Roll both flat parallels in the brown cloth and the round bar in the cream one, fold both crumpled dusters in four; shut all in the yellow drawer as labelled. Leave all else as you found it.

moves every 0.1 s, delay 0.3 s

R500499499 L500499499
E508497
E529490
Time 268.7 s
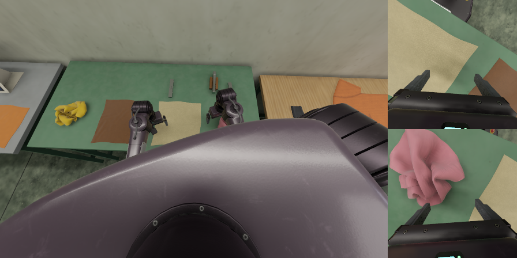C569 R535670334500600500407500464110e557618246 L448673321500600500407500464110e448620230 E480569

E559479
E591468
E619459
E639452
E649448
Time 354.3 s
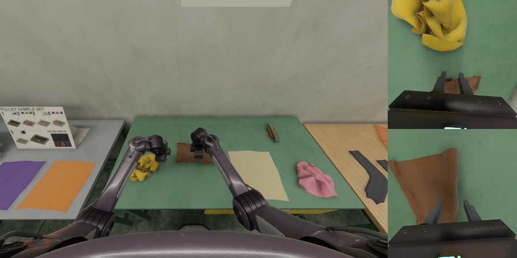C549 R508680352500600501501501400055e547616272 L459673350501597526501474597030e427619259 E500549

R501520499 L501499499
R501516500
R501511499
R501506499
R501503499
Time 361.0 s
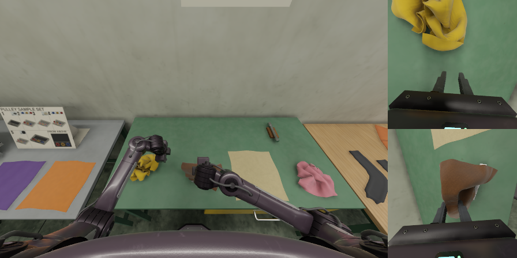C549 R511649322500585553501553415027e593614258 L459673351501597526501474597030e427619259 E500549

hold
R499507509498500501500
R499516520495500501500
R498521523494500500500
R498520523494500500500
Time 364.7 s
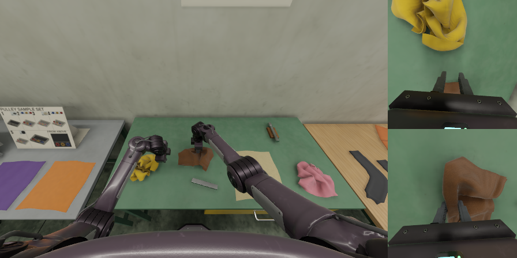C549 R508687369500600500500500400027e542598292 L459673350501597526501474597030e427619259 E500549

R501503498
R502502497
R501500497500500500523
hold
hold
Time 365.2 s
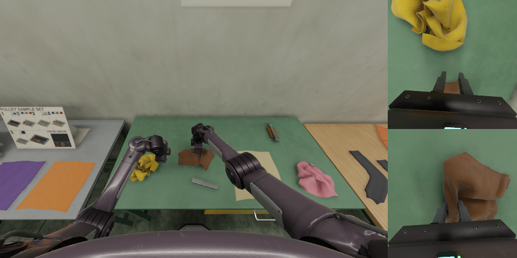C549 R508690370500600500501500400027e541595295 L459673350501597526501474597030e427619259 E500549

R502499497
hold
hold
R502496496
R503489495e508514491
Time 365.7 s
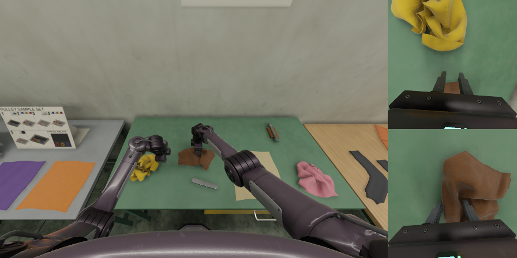C549 R508690369500600500501500400050e540594295 L459673350501597526501474597030e427619259 E500549

R505481493e513523485
R508476491
R509474490
R511480488501500500500
R512486485502501500500
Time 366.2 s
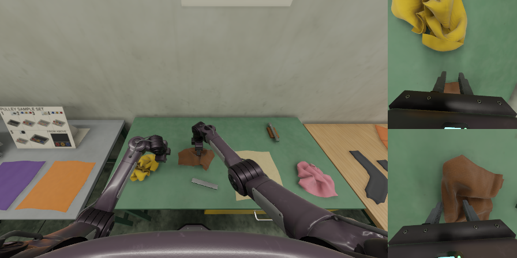C549 R510682367500600500501500400050e545603289 L459673350501597526501474597030e427619259 E500549

R515489480502502500500
R518490476504502500500
R522493472505503500500
R524494468506503500500
R526496464508503500500
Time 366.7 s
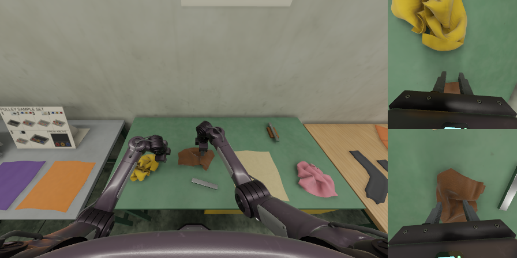C549 R518674358500600506498506400050e551615274 L459673350501597526501474597030e427619259 E500549

R525497465508504499500
R516498477
R505500492501501500500
hold
hold
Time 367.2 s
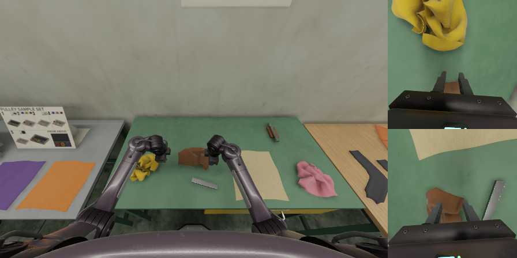C549 R528672344501598518493518402050e561624253 L459673351501597526501474597030e427619260 E500549

hold
hold
hold
R501500499
hold
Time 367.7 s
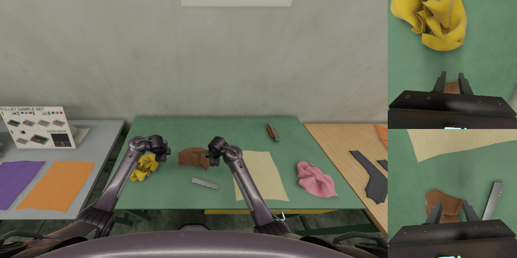C549 R528673343501598517493517402050e561624252 L459673350501597526501474597030e427619259 E500549

hold
hold
hold
R498504498498499500495 L509503498496500500500
R497508497495498500500 L518508497493500500500
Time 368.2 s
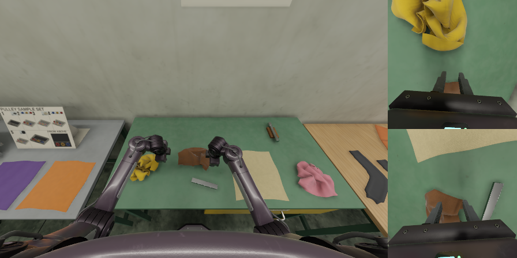C549 R529673343501598517493517402050e561624252 L459673350501597526501474597030e427619259 E500549

R497509498494498501493 L523509498492500500500
R496509499495498501500 L522509498492500501500
R496509498495497500493 L522508498492500501500
R496508497495497500500 L521508497492500500500
R496508497495498500493 L521508497492500500500
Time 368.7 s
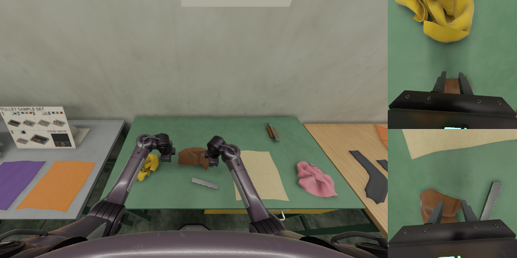C549 R527677343500600509495509401043e557623255 L467677350501599514501486599030e437619266 E500549

R496508497495498500500 L520507497492500500500
R498505498497499500500 L512504498495500500500
hold
R500499498500500500500 L500499498
hold
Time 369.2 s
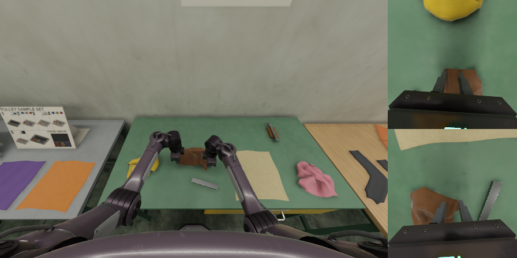C549 R525682342500600500499500400030e554622259 L477682349500600500501500600030e446615273 E500549

R500499499500500500497
hold
hold
L499499500
hold
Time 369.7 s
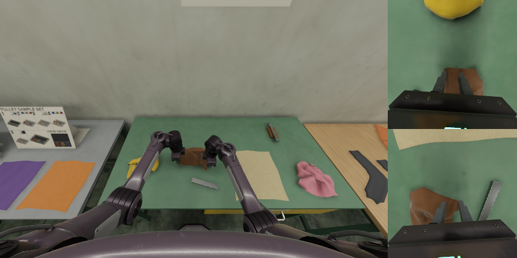C549 R525682342500600500500500400030e554622259 L477682349500600500501500600030e446615274 E500549

hold
hold
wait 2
R493506497 L503505498
R486511496 L505511498
R487512497 L504512498
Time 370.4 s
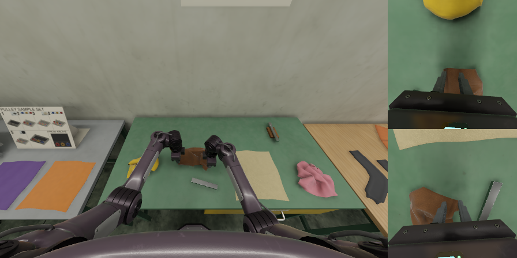C549 R525682342500600500500500400027e554622259 L477682349500600500501500600030e446615274 E500549

R491511498 L503511499
R495510498 L502510498
R499509498 L501509498
R501507499 L500507498
R500505499 L500505499500500500497
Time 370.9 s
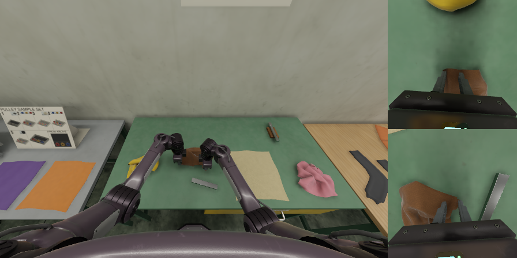C549 R519689341500600500500500400027e555621261 L479688349500600500501500600030e444614275 E500549

L500502499500500500508
hold
R500502499
hold
R500502498499500500496 L500501499500500500496
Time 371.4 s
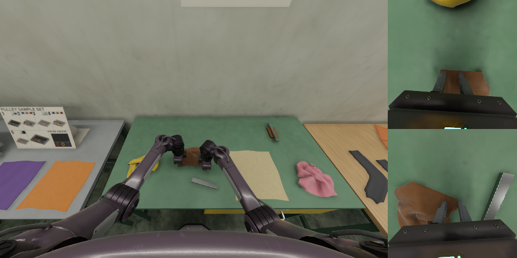C549 R519690342500600501499501400027e555621262 L479691350500600500501500600027e444614276 E500549

hold
hold
hold
hold
hold
R500502498500499500496 L500501499500500500496
